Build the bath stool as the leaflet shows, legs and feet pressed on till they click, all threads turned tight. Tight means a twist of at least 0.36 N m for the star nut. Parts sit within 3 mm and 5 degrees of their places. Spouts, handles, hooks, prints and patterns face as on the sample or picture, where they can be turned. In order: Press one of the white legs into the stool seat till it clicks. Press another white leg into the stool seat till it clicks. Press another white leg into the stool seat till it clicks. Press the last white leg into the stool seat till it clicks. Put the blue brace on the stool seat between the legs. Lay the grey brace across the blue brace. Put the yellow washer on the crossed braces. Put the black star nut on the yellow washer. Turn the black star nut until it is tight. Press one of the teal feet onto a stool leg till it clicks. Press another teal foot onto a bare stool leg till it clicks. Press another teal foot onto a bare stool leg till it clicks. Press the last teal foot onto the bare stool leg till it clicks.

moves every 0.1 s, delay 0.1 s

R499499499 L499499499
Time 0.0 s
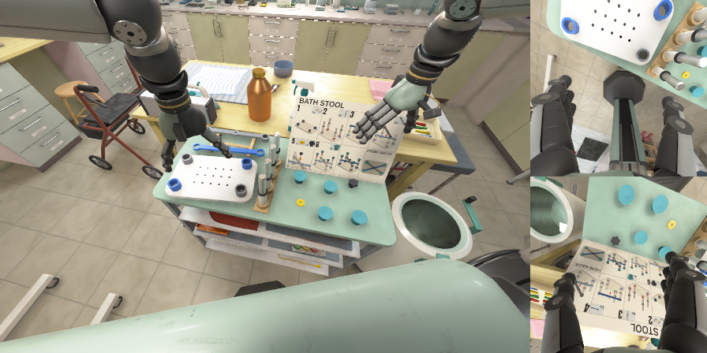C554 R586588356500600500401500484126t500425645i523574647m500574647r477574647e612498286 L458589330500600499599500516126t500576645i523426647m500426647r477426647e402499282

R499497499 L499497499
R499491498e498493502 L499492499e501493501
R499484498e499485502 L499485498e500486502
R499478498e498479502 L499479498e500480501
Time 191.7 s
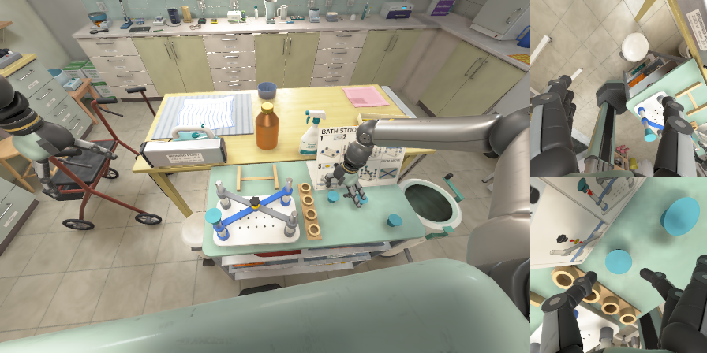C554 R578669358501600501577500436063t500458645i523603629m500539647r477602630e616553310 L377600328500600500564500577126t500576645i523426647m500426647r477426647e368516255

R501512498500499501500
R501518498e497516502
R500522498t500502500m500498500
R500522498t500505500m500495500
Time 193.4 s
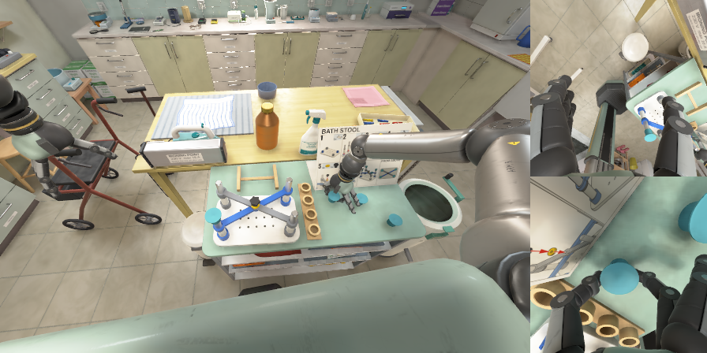C554 R578682358500600500578500437034t500472645i523600631m500524646r477601630e613562312 L377600328500600500564500577126t500576645i523426647m500426647r477426647e368516255

R501485499t500530487i500494505m500457476r500493505
R500485498t500528488i500494505r500494505
R499489499i500493505r500493505
Ri500493504r500493504
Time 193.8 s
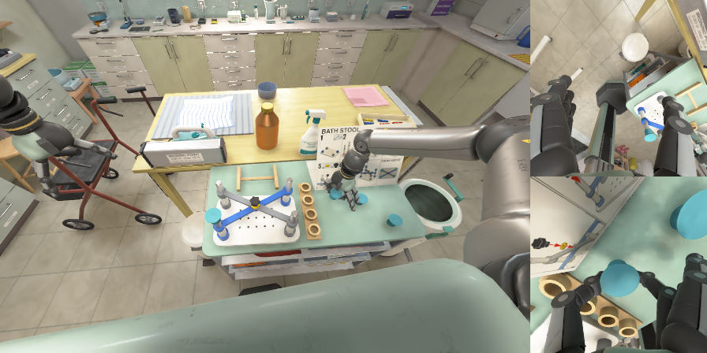C554 R578676358500600501578501437029t500476643i523593637m500523645r477593637e615559311 L377600328500600500564500577126t500576645i523426647m500426647r477426647e368516255

Rt500527489i500494504
Ri500493504r500495503
R501498499i500493504r500493504
R500488499i500495502r500493504
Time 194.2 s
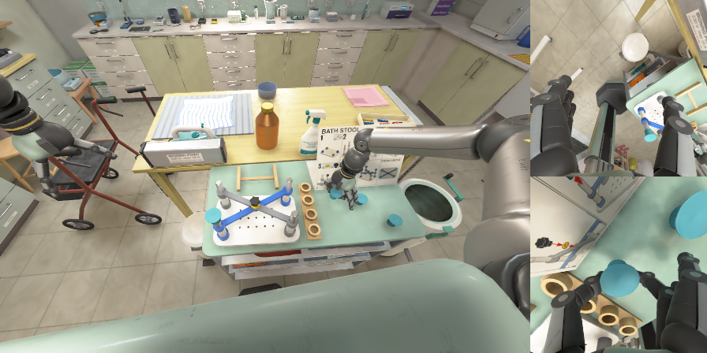C554 R578676358500600500578500437029t500476643i523584642m500523645r477585642e615558311 L377600328500600500564500577126t500576645i523426647m500426647r477426647e368516255

R499477499i500496502r500496502
R495471499i500497501r500498501
R490469498i500496502r500498501
R482467498499501499500
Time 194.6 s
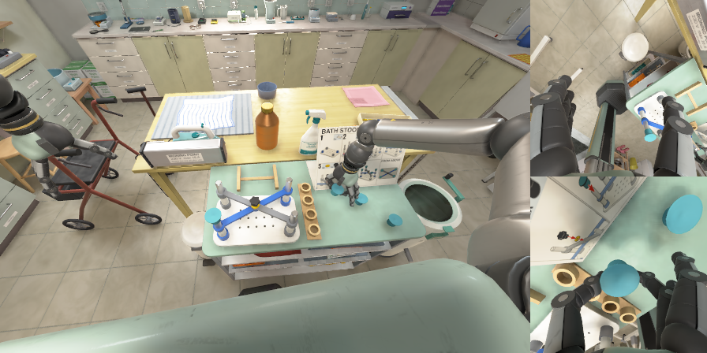C554 R577667358500600501578501437029t500476643i523580644m500523645r477581644e617555309 L377600328500600500564500577126t500576645i523426647m500426647r477426647e368516255

R474465498e489484510 Le501500502
R466464497499501499500e485482513
R461464496499501499500
R460465496499501499500
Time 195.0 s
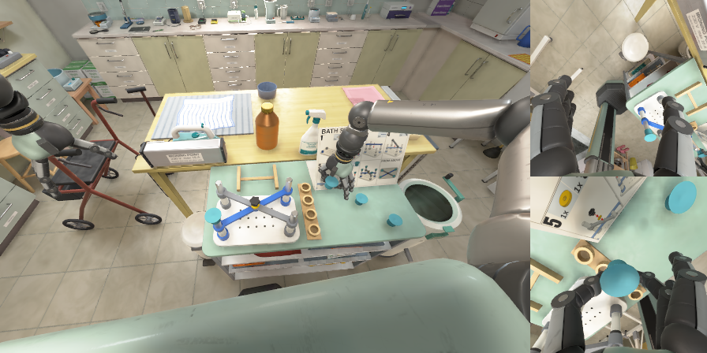C554 R562650356501600500577499436029t500476643i523578645m500523645r477579645e612547313 L377600328500600500564500577126t500576645i523426647m500426647r477426647e368516255

R460466496499501499500
R460467495e472477516
R460469496499501500500e467467515
R461472496499502499500e465470514
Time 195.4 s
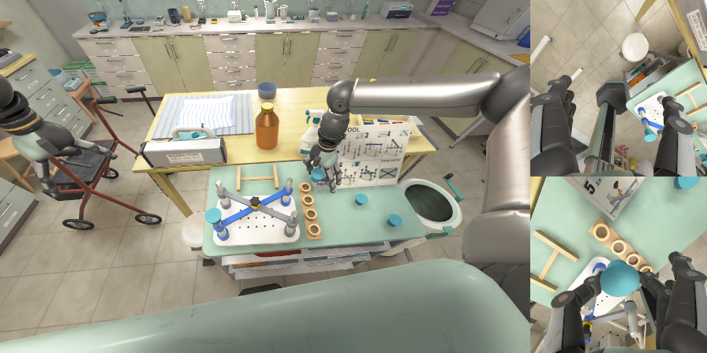C554 R545636355502600499576497435029t500476643i523578645m500523645r477579645e601536319 L377600328500600500564500577126t500576645i523426647m500426647r477426647e368516255

R460475496e465480513
R460480496499501499500e465484512
R461485496e461484511
R461489496499501500500e461488510
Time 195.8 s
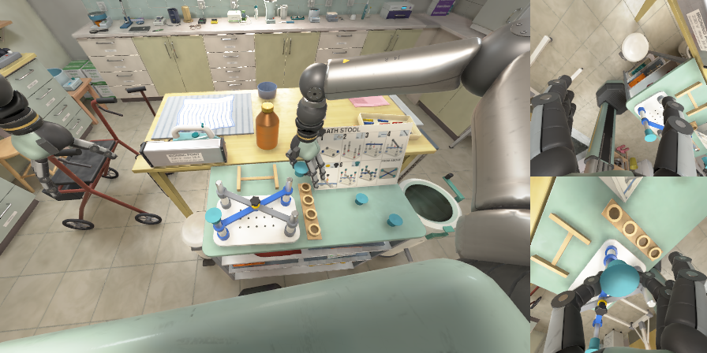C554 R530627354504600498574495433029t500476643i523578645m500523645r477579645e590530323 L377600328500600500564500577126t500576645i523426647m500426647r477426647e368516255

R461493496499502500500e462494509
R460495496
R461497496500501499500
R462499495e461499505
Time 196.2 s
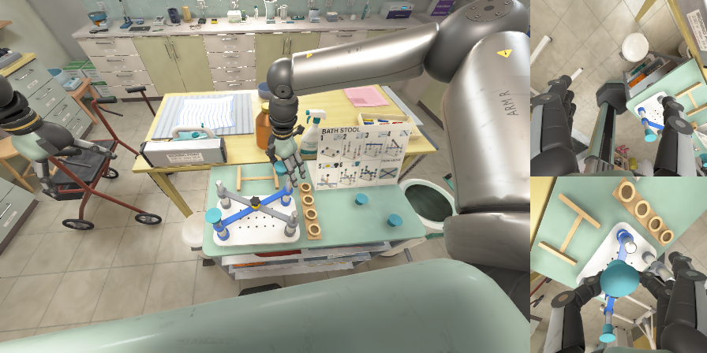C554 R510625352505600496573494432029t500476643i523578645m500523645r477579645e570526328 L377600328500600500564500577126t500576645i523426647m500426647r477426647e368516255

R462500495499501500500e458495502
R462501496499501500500e457499501
R461502496500501499500e457504500
R462504496500501499500e458508499
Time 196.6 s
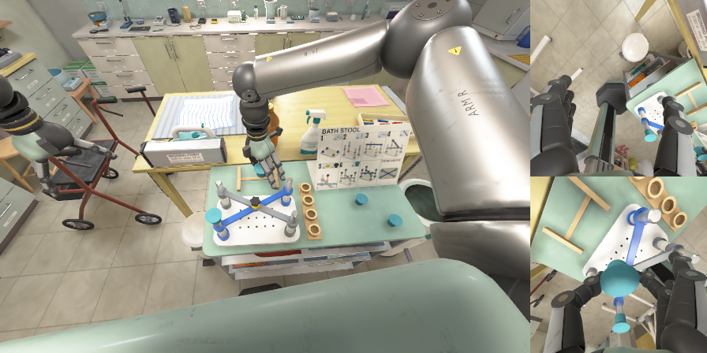C554 R495625351506600495572492431029t500476643i523578645m500523645r477579645e557525328 L377600328500600500564500577126t500576645i523426647m500426647r477426647e368516255

R462504496500501500500e458508497
R462504496500502500500
R462504496
R462504495499501500500
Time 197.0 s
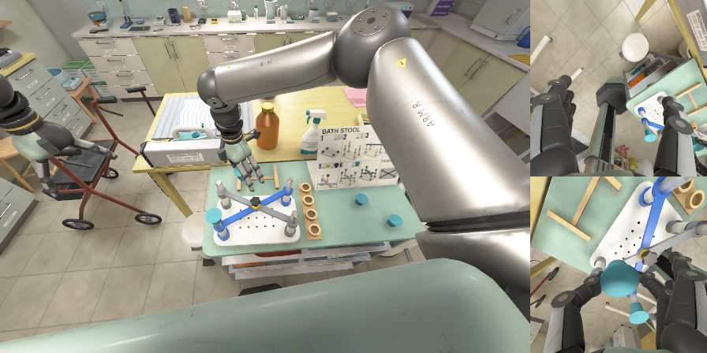C554 R475628349507600495570491429029t500476643i523578645m500523645r477579645e534529326 L377600328500600500564500577126t500576645i523426647m500426647r477426647e369516255

R464504496499501499500
R468504497500501499500
R472504497500501500500
R480503497
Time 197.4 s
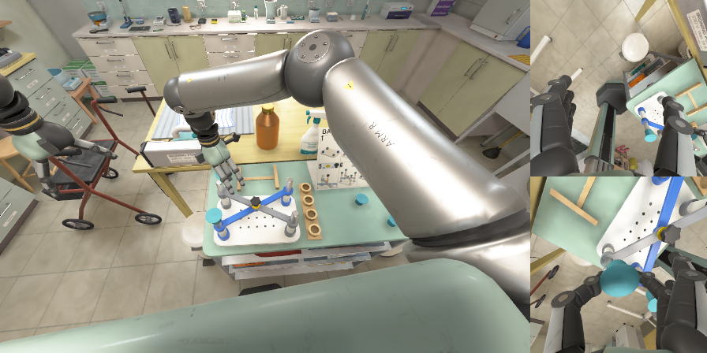C554 R462630348509599493569489428029t500476643i523578645m500523645r477579645e521533321 L377600328500600500564500577126t500576645i523426647m500426647r477426647e369516255

R489502498
R496501498
hold
hold
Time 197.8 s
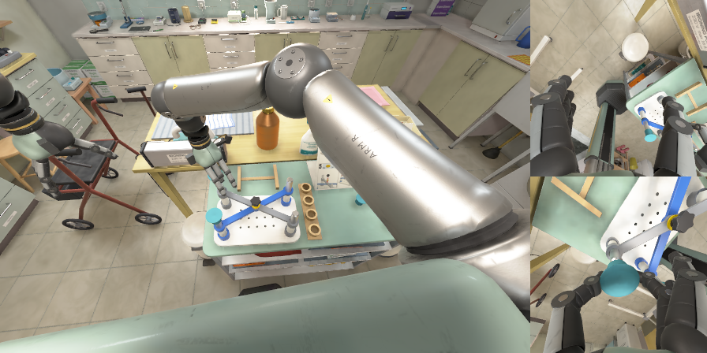C554 R457631348509599493569489428029t500476643i523578645m500523645r477579645e514536318 L377600328500600500564500577126t500576645i523426647m500426647r477426647e369516255

hold
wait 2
R503499499
R504499499
hold
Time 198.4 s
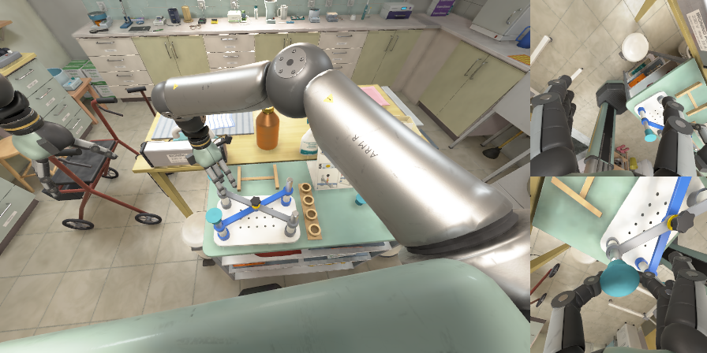C554 R457631348508599493569489428029t500476643i523578645m500523645r477579645e515535318 L377600328500600500564500577126t500576645i523426647m500426647r477426647e369516255

hold
R502499498500500499500
hold
R501501498
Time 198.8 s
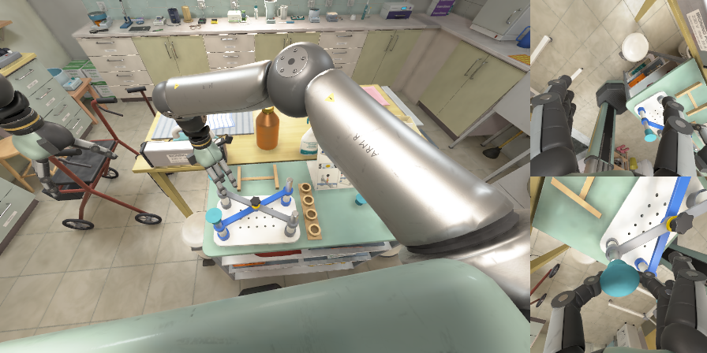C554 R457631347509599493569489428029t500476643i523578645m500523645r477579645e514535318 L377600328500600500564500577126t500576645i523426647m500426647r477426647e369516255

R502503499
R502505499501500500500
R502506499
R502507498
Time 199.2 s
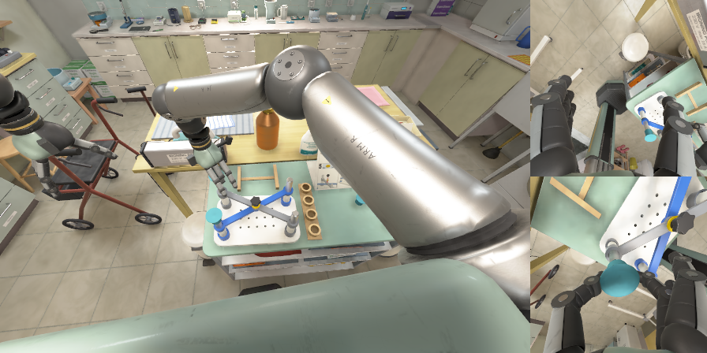C554 R457632348509599494568489428029t500476643i523578645m500523645r477579645e514536318 L377600328500600500564500577126t500576645i523426647m500426647r477426647e369516255

R502508498
R502509499
R502509499
R502508499
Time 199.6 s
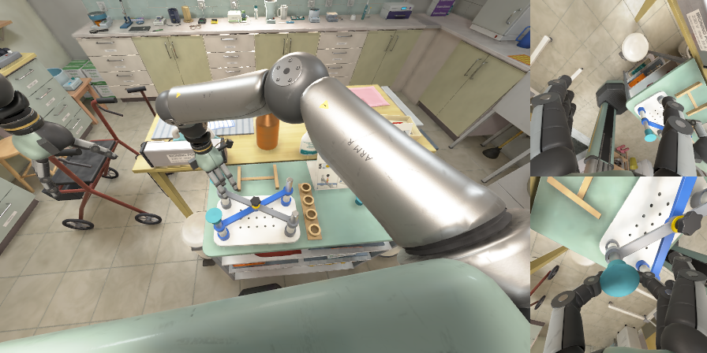C554 R457637348509599494568489428029t500476643i523578645m500523645r477579645e513539318 L377600328500600500564500577126t500576645i523426647m500426647r477426647e369516255

R502508498
R502509498
R502510498
R502514498
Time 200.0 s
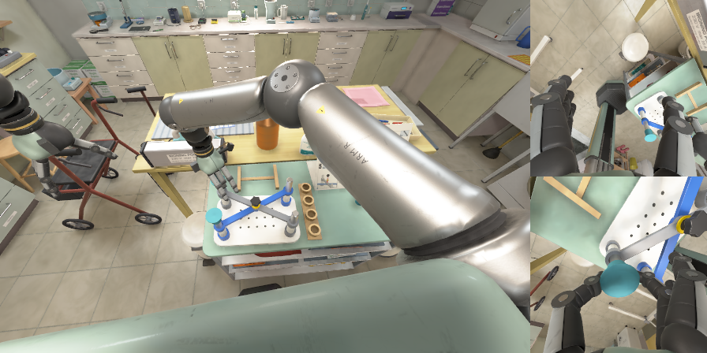C554 R457639348509599494568489428028t500476643i523578645m500523645r477579645e513541318 L377600328500600500564500577126t500576645i523426647m500426647r477426647e369516255

R502516498
R502516498
hold
R503511497
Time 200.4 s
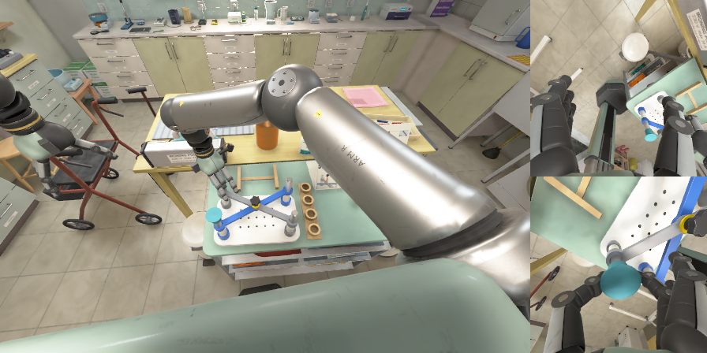C554 R457641349509599495568490427027t500478642i523578645m500523645r477579645e512542319 L377600329500600500564500577126t500576645i523426647m500426647r477426647e369516257

R503504497
R503500497
R503498497
R503497497
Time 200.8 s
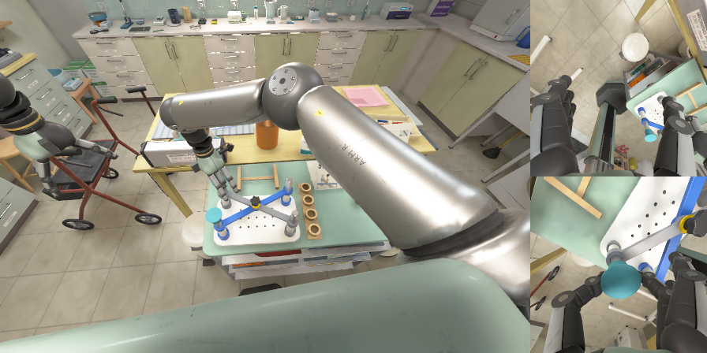C554 R457640348509599494568490428028t500478642i523578645m500523646r477579645e513541318 L377600328500600500564500577126t500576645i523426647m500426647r477426647e369516256

hold
hold
R502498498
hold
